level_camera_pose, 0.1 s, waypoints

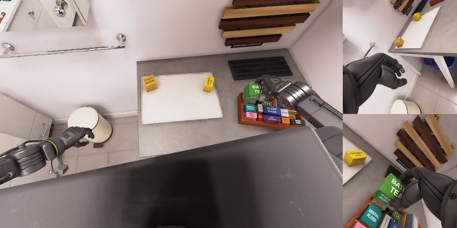R 388 559 368, 5 98 17, 6 -18 98, 52, tips 13 8 105, 20 73 106, 5 73 105, -9 35 47, -18 36 43. L -332 589 149, 4 99 9, -44 10 -89, 12, tips 13 -26 105, 20 -52 105, 6 -51 105, -9 -34 56, -18 -33 50. Base. Head -12 66. Camera 729, 0 91 41, 100 0 0
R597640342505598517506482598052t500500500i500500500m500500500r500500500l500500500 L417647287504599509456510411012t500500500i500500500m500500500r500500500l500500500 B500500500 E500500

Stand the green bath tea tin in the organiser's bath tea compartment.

R624640342506600507514493599038t501516499i499493500m501492499r501499501 Lm500500499l500501499 E501496
